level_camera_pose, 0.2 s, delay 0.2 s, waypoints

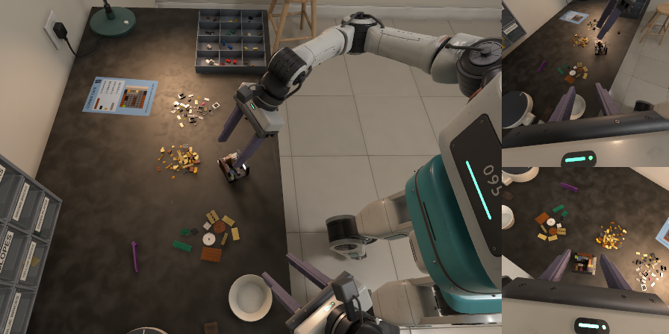R -24 671 405, -44 86 -24, -48 0 88, 74. L 83 620 104, -42 71 57, 80 0 60, 50. Camera 1543, 4 88 47, 100 -4 0
R494668351456586476452500588074 L521655276458571557580500560050

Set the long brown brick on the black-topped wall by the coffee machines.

R510660359456587476451500587100
